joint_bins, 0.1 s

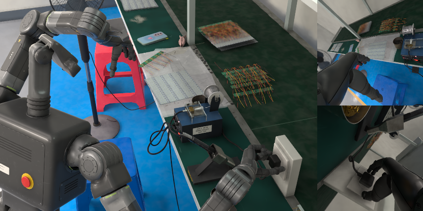R joints -7 42 69 116 82 -57 -107, 420 -620 110, 74 -64 -21, 64 76 -8, 54, tips 13 10 125, 24 79 126, 6 79 125, -10 40 66, -21 39 59. L joints 144 4 -70 93 -91 110 -91, 430 -76 291, 0 0 -100, -100 0 0, 96, tips 15 12 123, 21 -106 124, 4 -106 125, -13 -107 122, -28 -104 102. Torso joints 93. Camera -508 -830 999, 67 44 -59, 53 -85 -4

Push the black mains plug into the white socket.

125 125 134 136 129 124 133 172 129 129 128 128 130 128 128 130 128 128 128 128 128 128 128 128 128 128 128 128 128 128 255 128 128 128 128 128 128 128 128 128 128 128 128 128 128 128 128
